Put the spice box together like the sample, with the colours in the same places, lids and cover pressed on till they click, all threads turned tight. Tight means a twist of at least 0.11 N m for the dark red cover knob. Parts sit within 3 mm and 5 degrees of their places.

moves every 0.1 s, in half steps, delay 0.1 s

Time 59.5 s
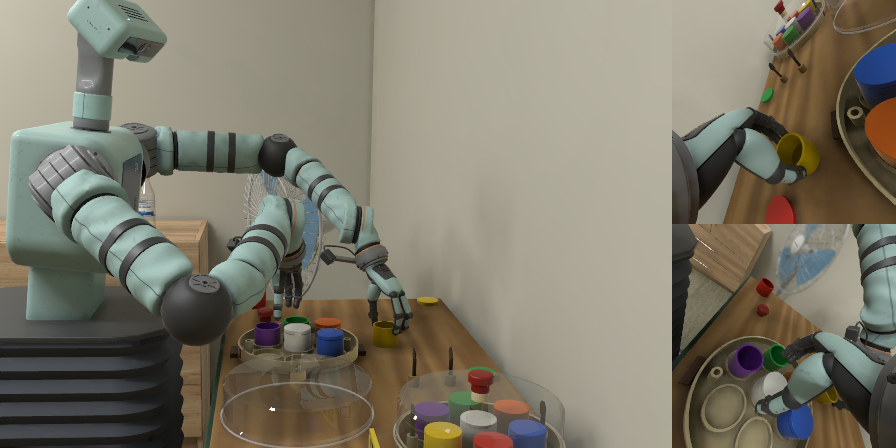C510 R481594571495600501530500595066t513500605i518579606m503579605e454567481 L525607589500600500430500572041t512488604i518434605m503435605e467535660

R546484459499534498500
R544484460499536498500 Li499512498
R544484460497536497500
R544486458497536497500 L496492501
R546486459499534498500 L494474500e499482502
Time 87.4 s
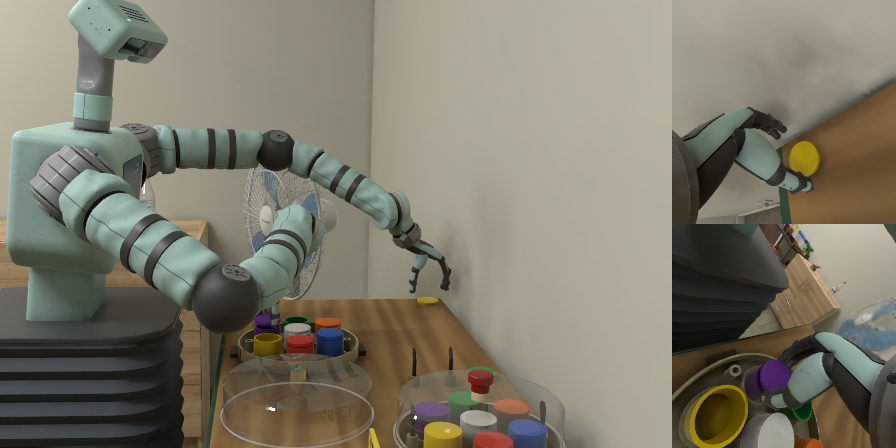C510 R469603581500600500450500587041t513510605i518564605m504565605e462568494 L553607657500600499408500462070t512502605i518419606m503420606e465533668

R498506499
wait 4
R498498499
hold
R499498498
hold
hold
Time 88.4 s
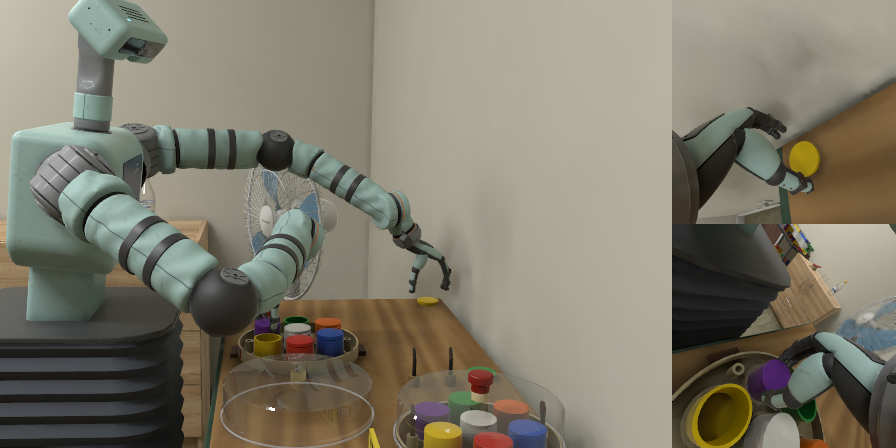C510 R469604581500600500450500587041t513510605i518564605m504565605e462569493 L553607657500600499408500462070t512502605i518419606m503419605e465533668

hold
R498500499t500507499i499495499m500497499 L496506501t500495500i500504500m500505500
Rt500499500i500499500m500499500 L496518501
Ri500501500m500501500 L496524499i500504500
R498498499t500499500i500502500m500502500 L497522497t500496500i500504500m500505500
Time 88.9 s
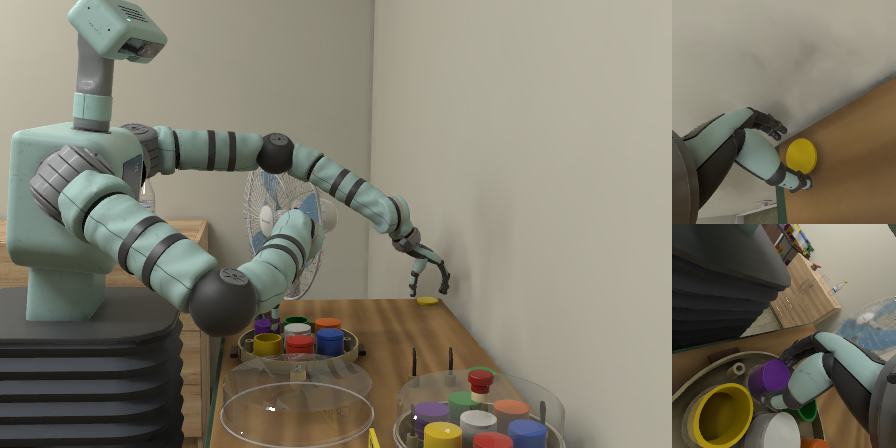C510 R469604581500600500450500587044t513508604i518565605m503565605e462569493 L553611657500600499408500462062t513498605i518423606m503424605e465536667

R498496499t500499500i500503500m500503500 L496518499t500496500i500504500m500505500
Rt500498500i500503500m500503500 L496512499t500496500i500504500m500505500
R498492501t500496500i500506500m500506500 Lt500496500i500504500m500505500
R498486501t500498500 Lt500496500i500504500m500505500
R498482499 Lt500496500i500504500
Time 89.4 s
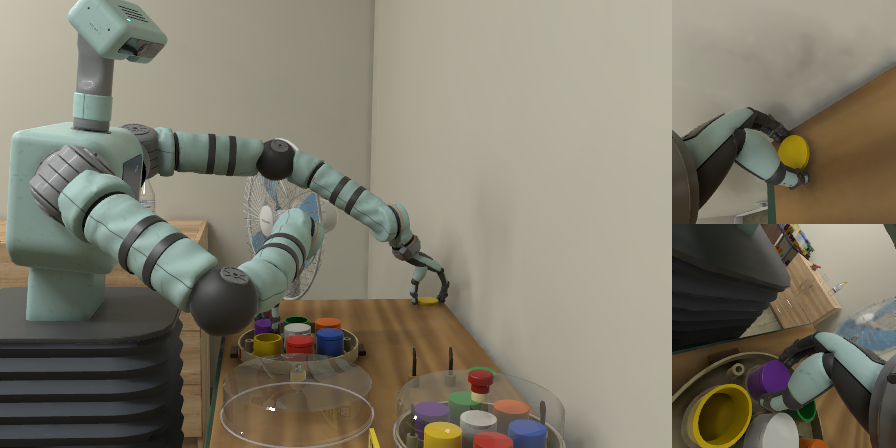C510 R469603581500600500450500587053t513505605i518571605m503571605e462568493 L553614657500600500408500461052t513493605i518429605m503428605e466538666

R500478500 Lt500496500i500504500
R507470498500504500500 Lt500496500i500505500m500505500
R516464494500510500500 Lt500496500i500505500
R539474486500518500500 Lt500501500i500502500
R562488477500526500500 L492498498i500499500m500505500
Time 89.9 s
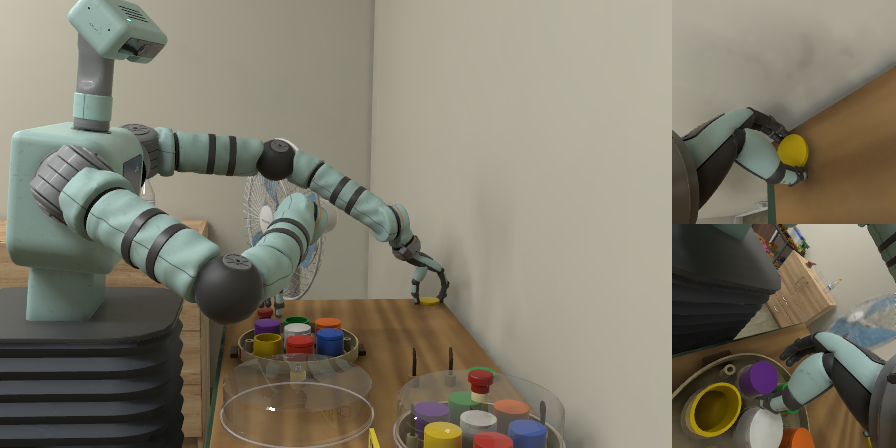C510 R472596580500600500455500589054t513505604i518572605m503572605e464564492 L553614657500600500408500462046t513490605i518433606m503429605e466538666

R571492476500532500500e493496488 L488484491499502502500e501482498
R571494476500536500500 L479468480499504502500m500505500
R564494478501536498500 L460462458500512500500m500505500
R560494479499536498500 L438466438500522500500m500505500
R560494479499536498500 L429472425500530500500t500499500i500501500m501500500
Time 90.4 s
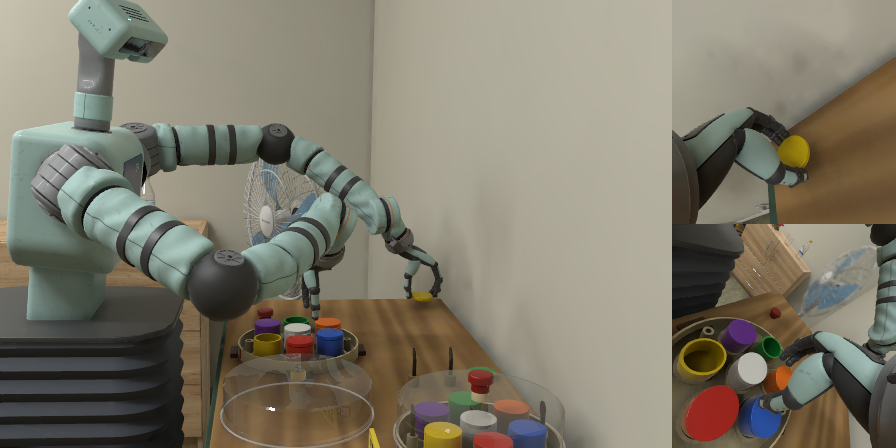C510 R494595573500600500489500599054t513505604i518572605m503572605e462561488 L545607648500600500404500471046t513492605i518432606m503435606e464526670

R557494480501536498500 L426478422500534500500t500493499i500504499m501500499
R555494482500536500500 L428480423499536502500t501487499i499507499m500502499
R555494482500536500500 L432482424499536502500t501485499i499509499m500505499
R555496482501536498500 L433484426499536502500t501487499e496480501
R552496483499536498500 L434482428499538502500t501486498i500510499m500507499e497478495
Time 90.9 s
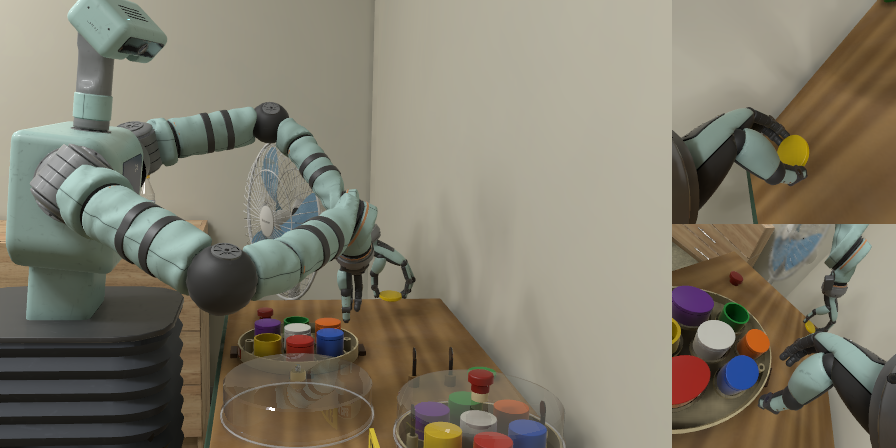C510 R510594567499600500524500597054t513505604i518572605m503572605e463559487 L526603627501600500400501504042t513489605i518434605m503434605e461516674

R550494482499536498500 L436482431499538502500
R550492482501536498500 L437484433499538502500i500509499
R550494482501534498500 L439486434499538502500t500486498
R550494482499534498500 L441484434500538500500
R552494483499536498500 L441484434498536499500
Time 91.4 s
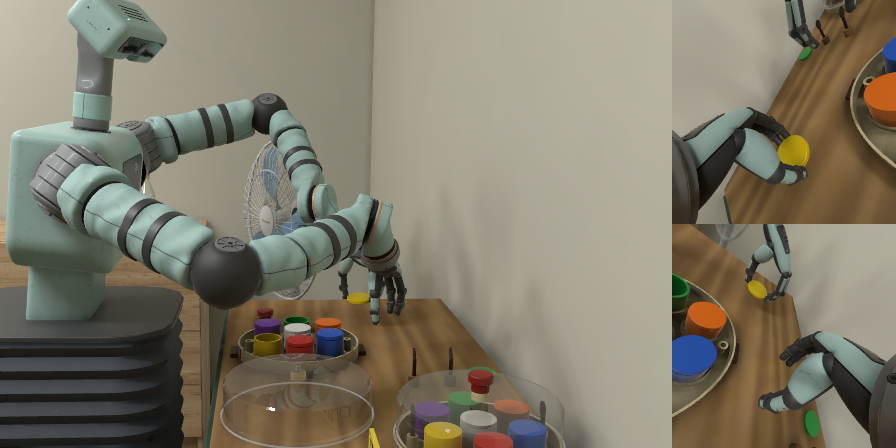C510 R525593562500600500555500584054t513505604i518572605m503572605e464557488 L510599608500600501408500539041t513489604i518434605m503435605e461512672

R552494483500536500500 L439484434498536501500e506488477
R550496482500536500500 L437484433499538502500e506482469
R552494483501536498500 L438484431500536500500
R555492482499536498500 L436484429500536500500
R555494482499536498500 L432486428500536500500
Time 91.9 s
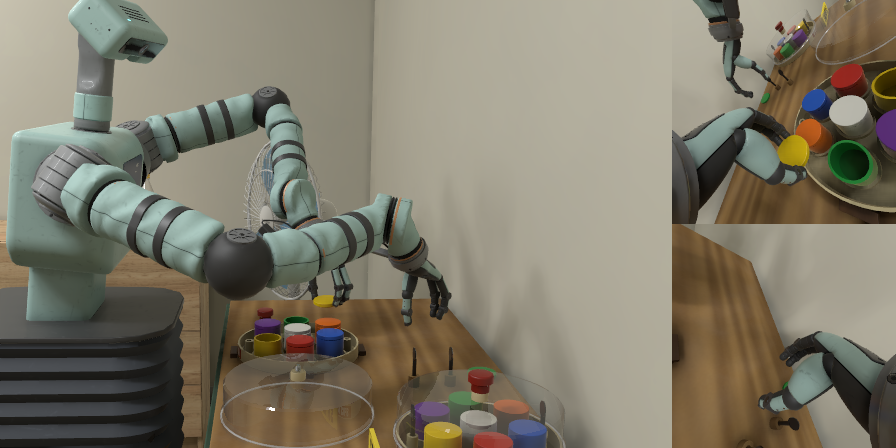C510 R541593557500600500580500560054t513505604i518572605m503572605e468555493 L493595589500600501427500568041t512489604i518434605m503435605e462509664

R557494482501536498500 L429488425499536502500
R559494483500534500500 L428492423499534502500
R560500479498534499500 L429502425498530499500
R557508480499534498500 L436512431498526499500
R547530488499534498500 L456522455499518502500e510520457
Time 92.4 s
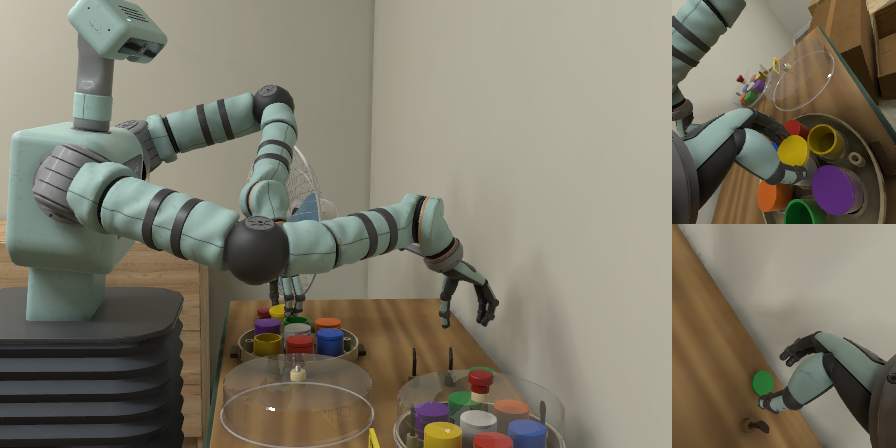C510 R558593551499600500596500530054t513505604i518572605m503572605e473552504 L474595568500600501451500587041t512489604i518434605m503435605e466510649

R531554492499532498500 L477526477499510502500e508524477
R516558496499524498500 L489518493e506520493
R504550501498516499500 Le502510499
R497528503498508499500
hold
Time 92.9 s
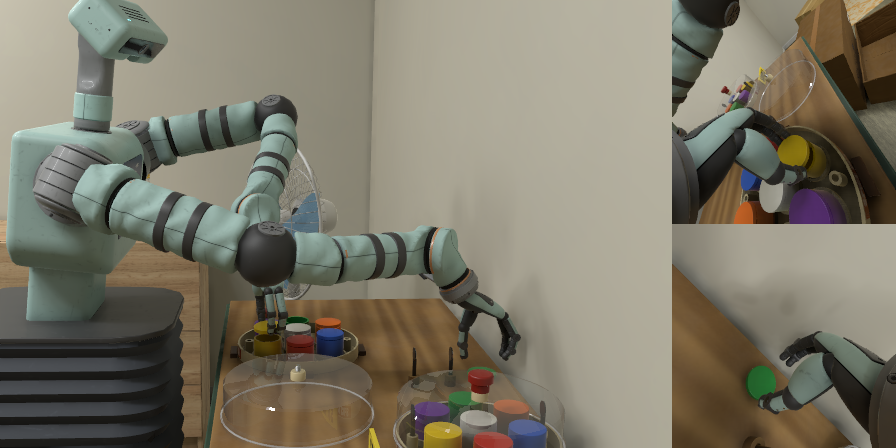C510 R563607549500600500600500510054t513505604i518572605m503572605e474557512 L471600565499600500455499589041t512489604i518434605m503435605e467513646

hold
hold
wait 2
R497496503
L499498502
hold
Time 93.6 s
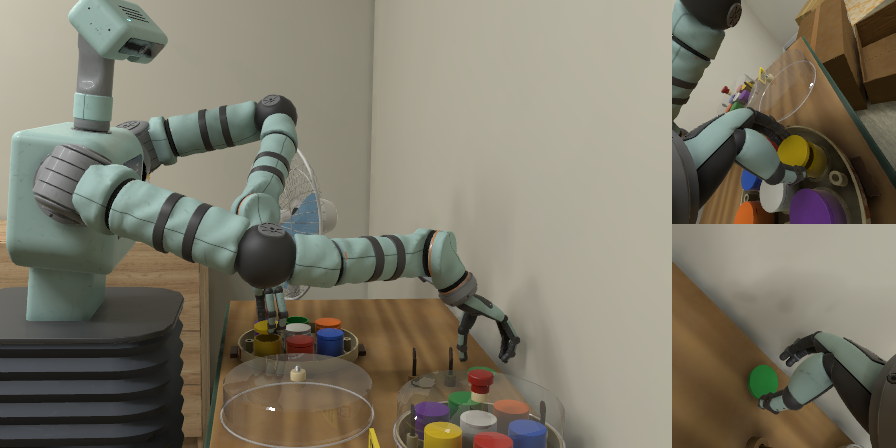C510 R563607550500600500600500510054t513505604i518572605m503572605e474557512 L471600565500600500455499589041t512489604i518434605m503435605e467513646

hold
hold
Rt500495500i500506500m500506500 L496504501
Rt500493500i500508500m500508500 L494510500
Rt500493500 L496514501
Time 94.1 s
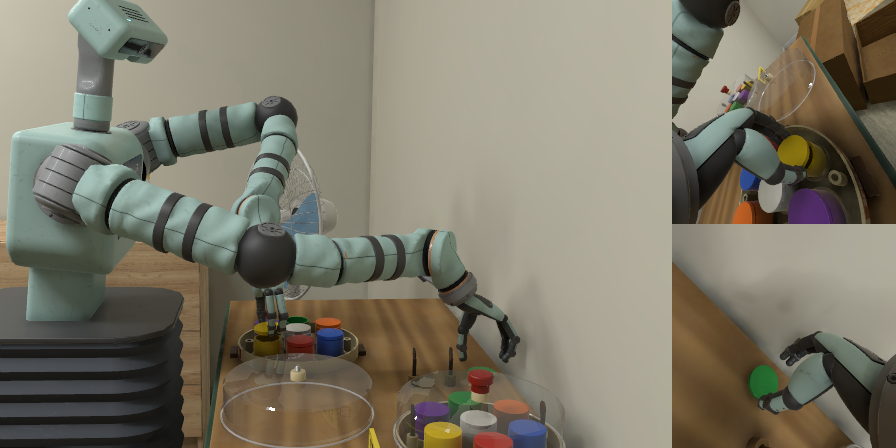C510 R563607550500600500599500510062t513502605i518577605m503577605e474557512 L471601565500600500455499589041t512489604i518434605m503435605e467515646

L498514501
L498510501
L498504501
hold
hold
R495506503t500505500i500495500m500495500 L498502501t500493499i500504499m500503499
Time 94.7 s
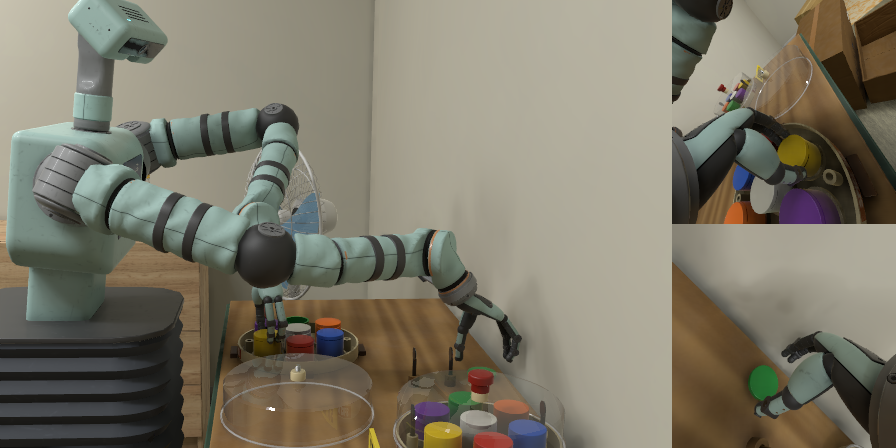C510 R563607550500600500599500510069t512498604i518580605m503580605e474557512 L471604565500600500455500589041t512489604i518435605m503435605e468518646

R495518503 Lt501500500i500500501m500501500
R496522501500502500500t500505500i500495500m500495500 Lt500501500i500499500m500499500
R498522499t500504500i500495500m500495500 Lt500501500i500498500m500498500
R498518501t500505500i500495500m500495500 L498496501t500502500i500498500m500497500
R496510501i500495500m500495500 Lt500502500i500497500m500497500
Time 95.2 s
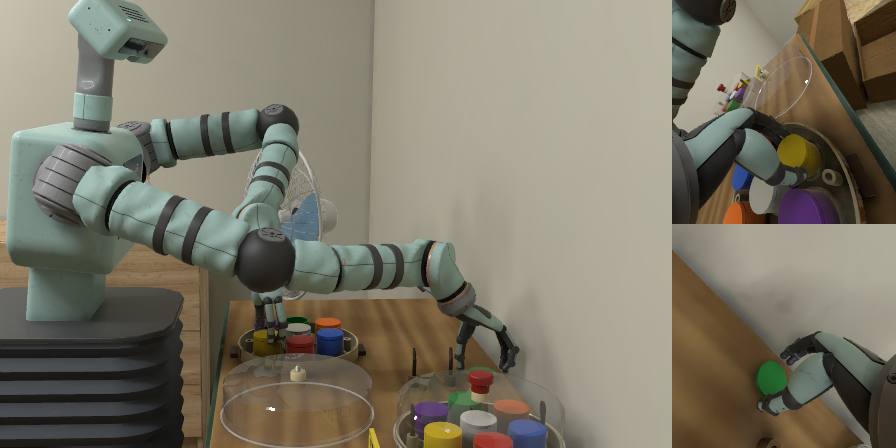C510 R563613550500600500600500509057t513504605i518574605m503574605e474559514 L471604565500600500455499589045t512491604i518433605m503434605e468518646

R496502501t500504500i500495500m500495500 L498492501t500504500i500495500m500494500
Rt500504500i500495500m500495500 L498486501t500502500
Rt500504500i500495500 L498482501m501496500
Rt500504500i500495500m500495500 L499478504
Rt500504500i500495500m500495500 L504472516501498498500
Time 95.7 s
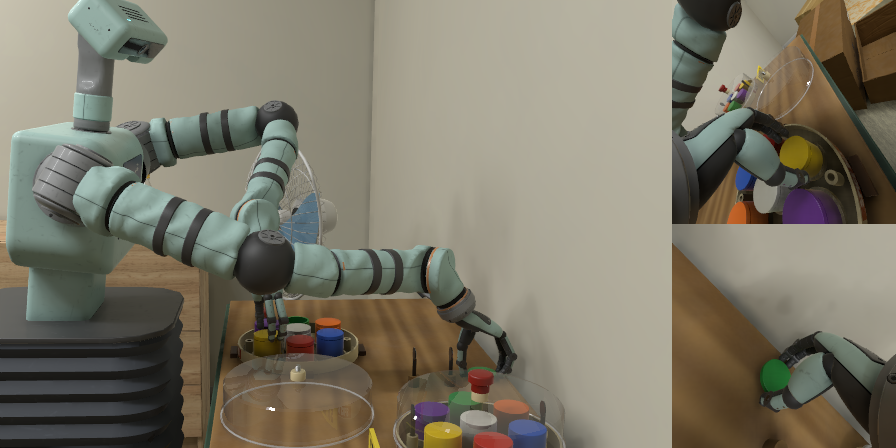C510 R563614550500600500600500509047t513509605i518569605m503568605e474560514 L471602565500600500455499589053t512494604i518428605m503428605e467516646

Rt500504500i500495500 L512468534500494500500
Rt500499500i500495500m500501500 L523470560500490500500
R495496503t500502500i500499500m500499500 L530476581500484500500e481472570
R486482507500498500500t500508499i500496499m500498499 L534480590500480500500e476478572
R474464512500494500500t501514498i500493499m500495499 L535484592500478500500e473484576
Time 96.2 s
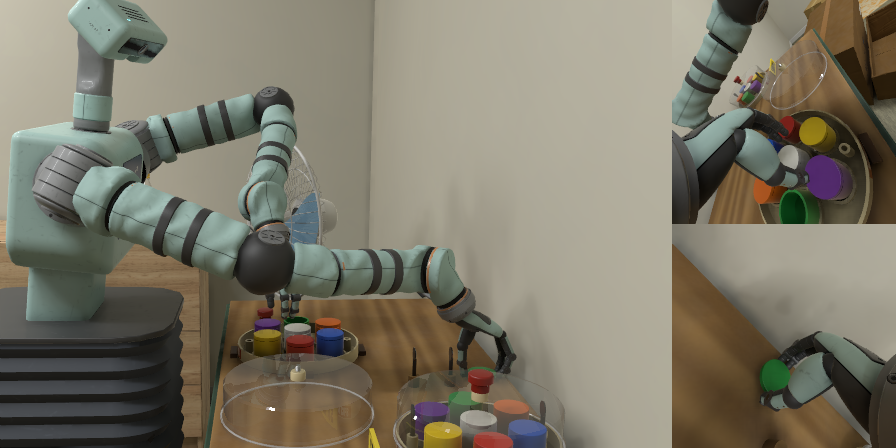C510 R562613550500600500600500509044t513509605i518566606m503566605e473559512 L477594580500600500446500584054t512494604i518428605m504427605e463508662

R448458525500486500500t501515498i500492499 L533486592500474500500e471486571
R421462539500476500500t501515498i500491499m500494499 L534486590501472498500
R409468546500468500500i499490499 L534486590502474499500
R406474547499464502500 L536486590502474501500
R411476546501464502500 L536486590500472500500
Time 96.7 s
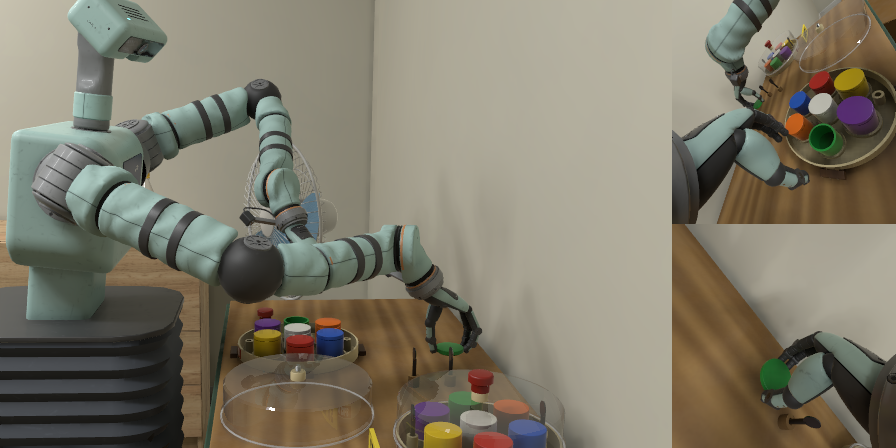C510 R544604559501600499596499529041t513511604i518566605m503565605e468560498 L488591605500600500427500569054t512494604i518428605m504427605e453504682

R413478545501464502500 L536488590500472500500
R416480542499462502500 L536486590502474501500
R418480542499462502500 L536486590502476499500e465482530
R419480540501462502500 L534486590502478499500
R419480540501462502500 L533486584500482500500
